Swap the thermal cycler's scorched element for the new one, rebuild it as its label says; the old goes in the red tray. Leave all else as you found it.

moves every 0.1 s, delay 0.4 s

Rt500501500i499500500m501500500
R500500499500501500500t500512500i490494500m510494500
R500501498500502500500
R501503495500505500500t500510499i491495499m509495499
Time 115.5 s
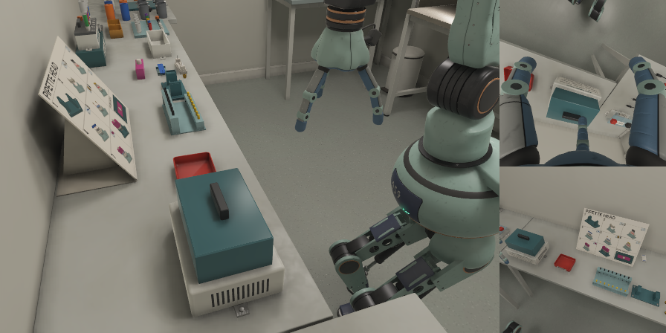C535 R540579406501600500517500401142t500418647i571541647m429541647e611494450

R501504493500507500500t500507499i491495499m509495499
R501505491500509500500t500506500i490495500m510495500
R501507489500512500500t500505500i491495500m509495500
R501508487500514500500t500506500i495497500m505497500
R501509486500515500500t500507500i497498500m503498500
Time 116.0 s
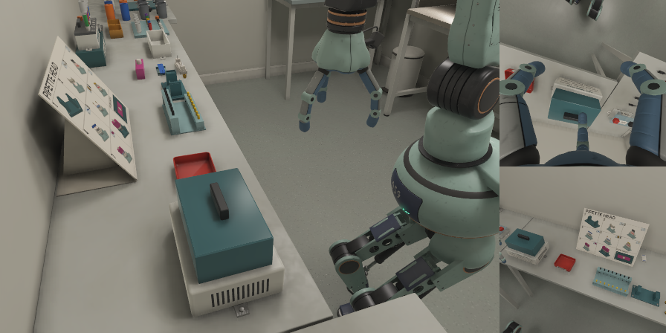C535 R540580404501600500510500401118t500433646i558533647m442533647e611494449

R501510485500516500500t500502501i492495500m508495500
R502512484500516501500t500519500i470482495m530482495
R502512486499515501500t500503500i501500500m499500500
R501512488499513500500
R501512491500510500500i515509501m485509501
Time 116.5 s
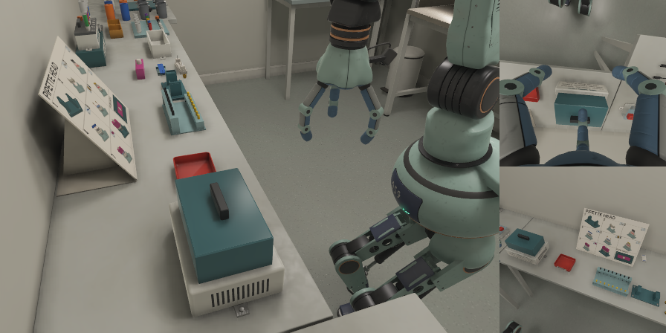C535 R541585397501600500484500401096t500441647i547528647m453528647e606495447

R501511493500507500500
R501509496500504500500
R500507499
R499504500
hold
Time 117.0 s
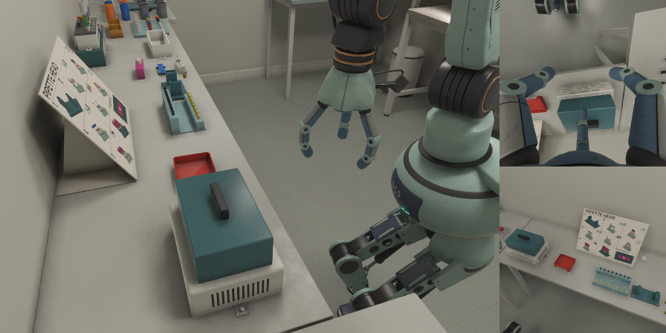C535 R541591391500600500463500407093t500445647i547527647m453527647e603496444

R500500500
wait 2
B501500500
B508499500
B521498500
B535496499
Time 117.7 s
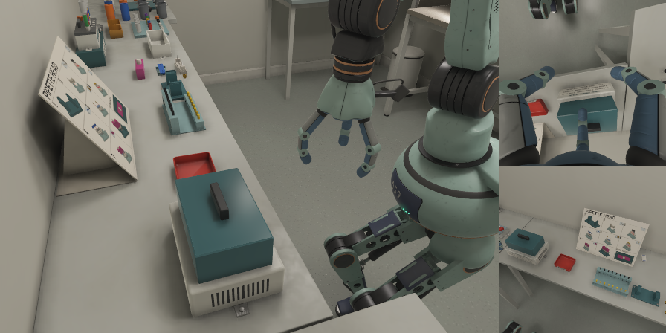C535 R541593390500600500461500408094t500445647i548527646m452527646e602496443

B546495499
B554494499
B559494500
B561494500
B559494499
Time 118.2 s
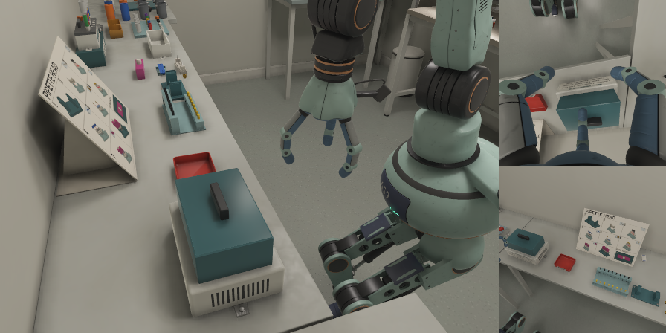C535 R531593390499600500461500408094t500445647i548527646m452527646e594496442

B553494499
B544495499
B533496500
B521498500
hold
